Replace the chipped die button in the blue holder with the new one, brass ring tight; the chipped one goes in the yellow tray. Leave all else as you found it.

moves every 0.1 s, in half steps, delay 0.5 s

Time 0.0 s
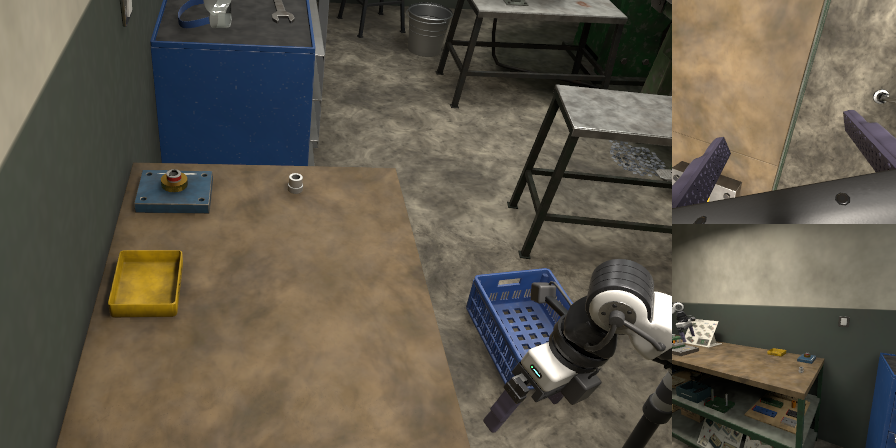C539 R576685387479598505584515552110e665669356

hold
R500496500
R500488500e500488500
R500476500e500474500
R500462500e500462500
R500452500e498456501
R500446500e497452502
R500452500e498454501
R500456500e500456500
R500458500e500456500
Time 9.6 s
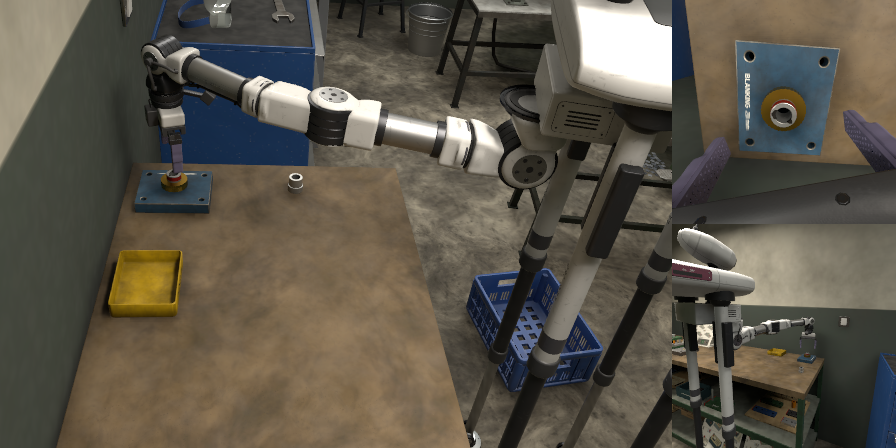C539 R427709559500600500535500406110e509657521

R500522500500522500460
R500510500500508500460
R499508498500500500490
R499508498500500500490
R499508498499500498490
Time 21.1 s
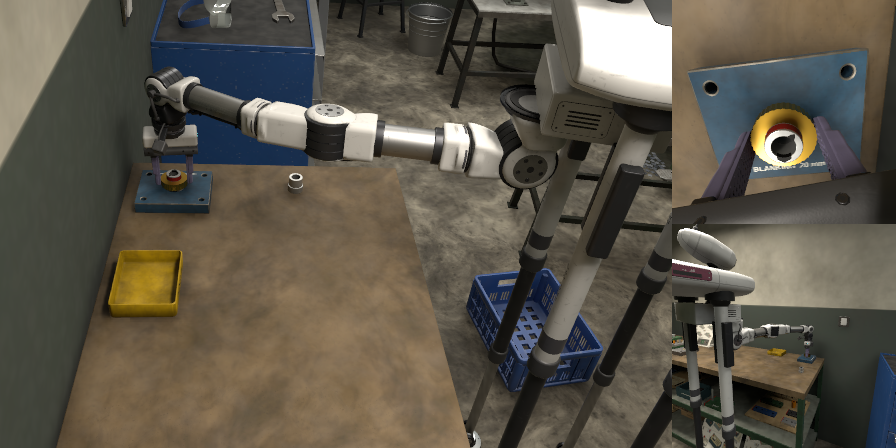C539 R427725559500600501404500471057e509664519

R502500499502612499500
R501500502500618500500
R500500500500620500500
R499498498500618500500
R500500500502618499500
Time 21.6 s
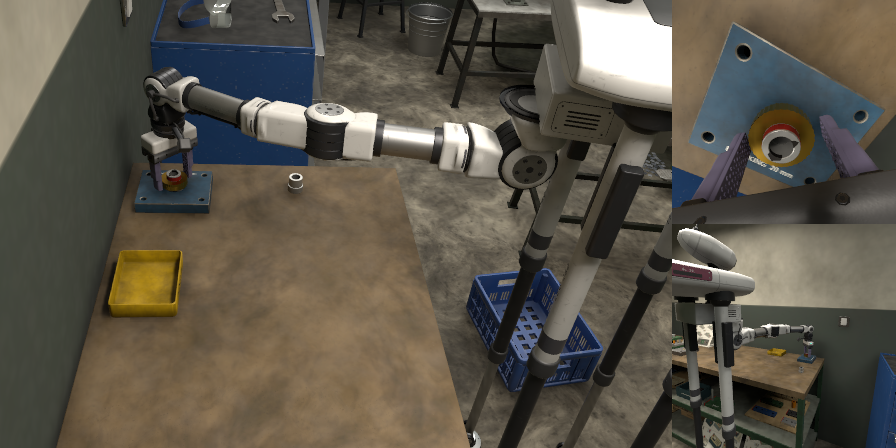C539 R427725559500600501426500433068e509664520

R500500500502618499500
R500500500503618500500
R501500502501618502500
R500500500500618500500
R500500500500618500500
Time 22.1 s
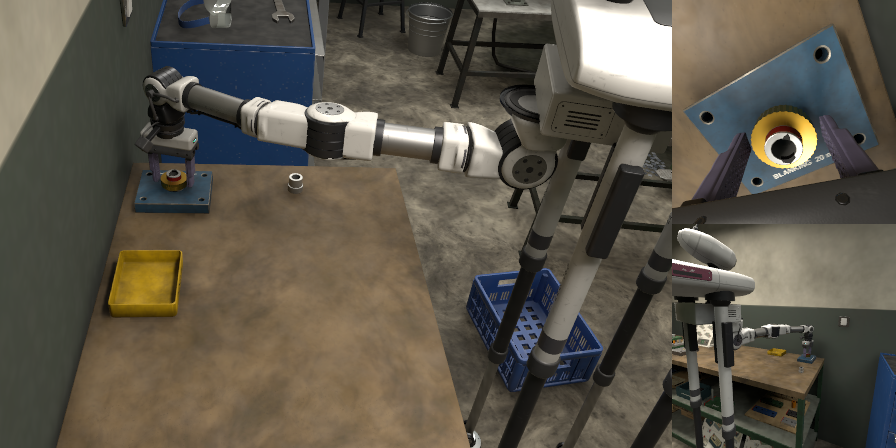C539 R427725558501600500404501529068e509664521

R498500501502618499500
R499500498502618499500
R500500500502618499500
R500502500500618500500
R500500500501616502500
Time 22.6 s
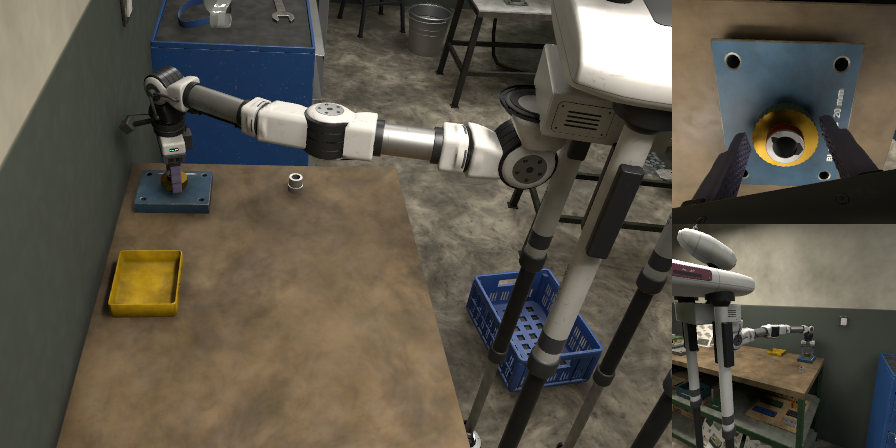C539 R427725559501600499477501597068e509664521

R499500498502616499500
R499500498502618499500
R500502503502618499500
R500500500500618500500
R500500500500618500500
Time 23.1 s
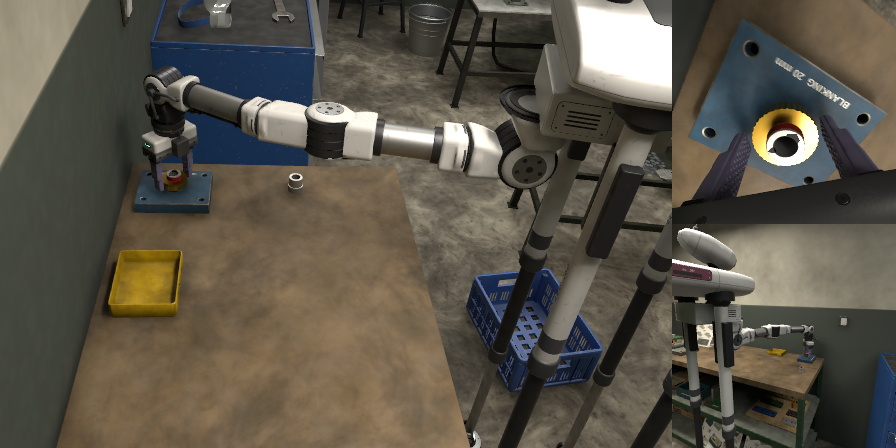C539 R427725559500600499573501569068e509665521

R500500500502618499500
R500500500502618499500
R500500500502618499500
R500500500500618500500
R501500502502618499500
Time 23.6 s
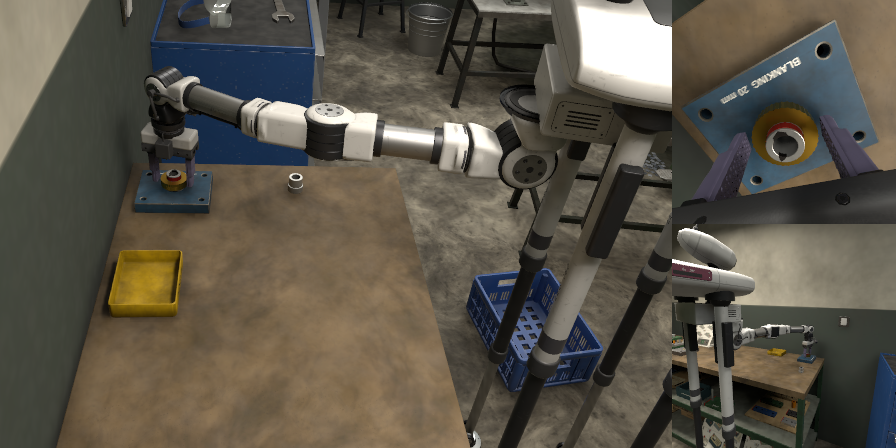C539 R427725559499600499596500472068e509665520

R500500500502610499500
R500500500500570500500
R500500500501528502500
hold
R500500500500500500460
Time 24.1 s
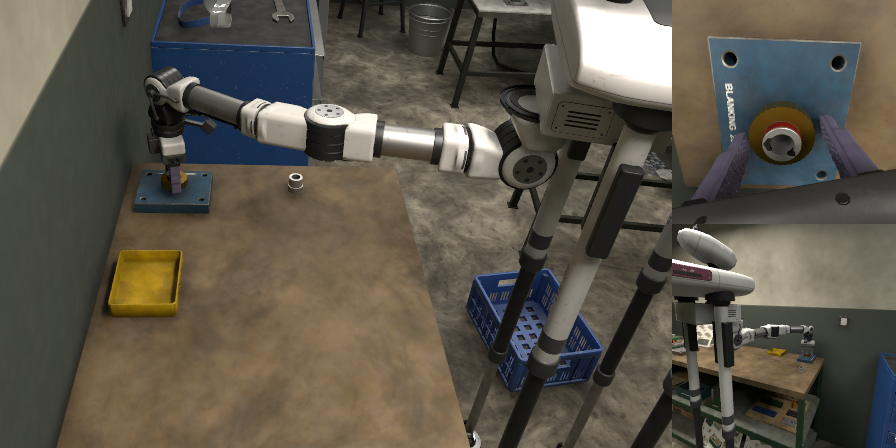C539 R427725559499600500524500403068e509665520

R501500502500500500460
R501500502500500500460
R500500500500500500460
R499500498500500500490
R499500498500500500490
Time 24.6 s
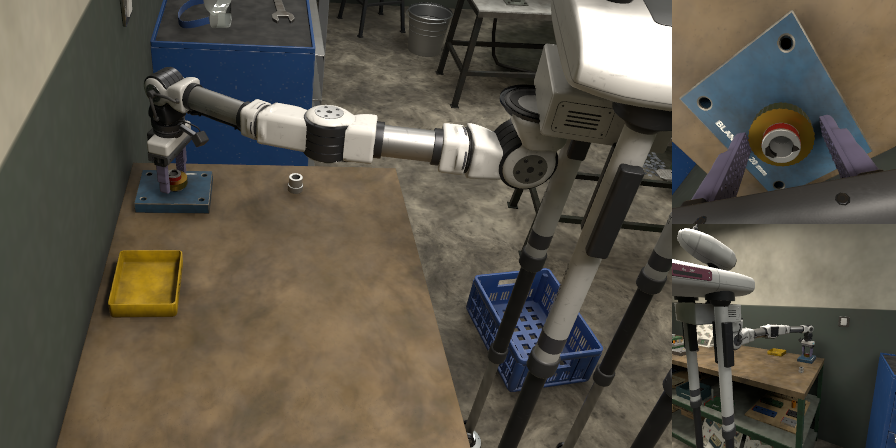C539 R427725558499600501472501404068e509665519

R499500498500500500490
hold
hold
hold
hold
R499500498499454498500
